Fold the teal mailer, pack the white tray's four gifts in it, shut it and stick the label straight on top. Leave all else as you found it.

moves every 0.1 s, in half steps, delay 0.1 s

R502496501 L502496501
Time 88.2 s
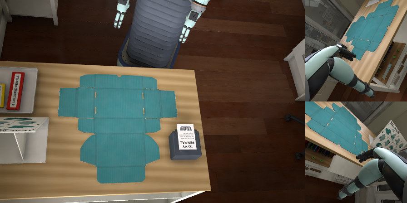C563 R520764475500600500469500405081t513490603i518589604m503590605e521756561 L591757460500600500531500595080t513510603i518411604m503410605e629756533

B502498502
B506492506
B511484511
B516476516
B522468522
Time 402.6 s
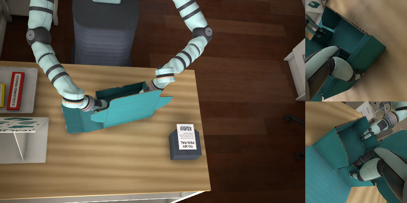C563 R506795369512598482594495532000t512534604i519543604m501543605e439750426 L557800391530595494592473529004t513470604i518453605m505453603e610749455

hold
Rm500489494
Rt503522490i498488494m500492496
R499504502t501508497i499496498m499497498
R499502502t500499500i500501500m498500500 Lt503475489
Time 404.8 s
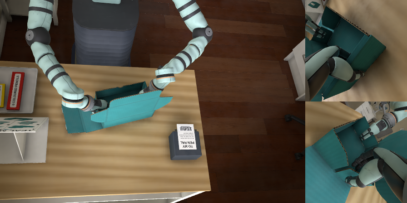C563 R505794368511598483595495532028t513519605i518559606m504560606e439750426 L556800391530595494592473529004t513470604i518453605m505453604e610749455

R518424544498500496500 L499502504501498496500
R543448561499500492500
R558468571500500487500 L500502503504504495500
R568480574500500487500 L502502501505510497500
R571486574500500487500 L502502501506514499500
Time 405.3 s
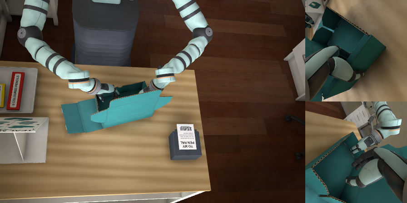C563 R514779381516597481594490532028t513519605i518559606m504560606e432750427 L556800391529596495592474529004t514470604i518453605m504453604e610749455

R571486574500500487500 L502502501504516501500
R569490570500500487500 L502502501506514499500m499508496
R567496560499500489500 L500502503506514499500
R561506540499498494500 L500502503503512500500m500506497
R553514520500496497500 L502502501503510500500m501504499
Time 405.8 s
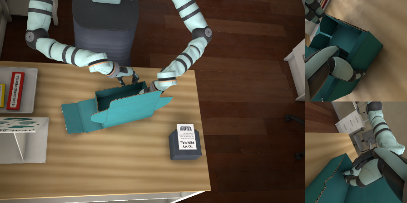C563 R534776400527594480593480531028t513519605i518559606m504560606e438756430 L556800391526596494596475515003t515470604i518453605m503455603e609749454

R547518512500496497500
R541518507500496500500
R525510505 Lt501473488m500504498
hold
L500502503
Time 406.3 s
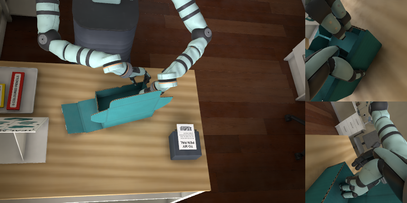C563 R546781403528594482592480534028t513519605i518559606m504560606e448758431 L556800391525597494596475511003t515470604i518453605m503455604e609749453

hold
R499500502
R500506500503502500500 Lt500474487
R503512500506504499500
R503514500
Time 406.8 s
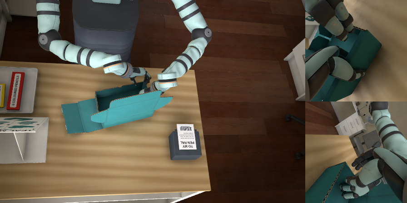C563 R546782403528594482592479533028t513519605i518559606m504560606e448758431 L556800391525597494596475511003t515470605i518453605m503455604e609749453

R502512501
R499510502500502500500
R499508502
R497510500
R497514500 Lt499474487
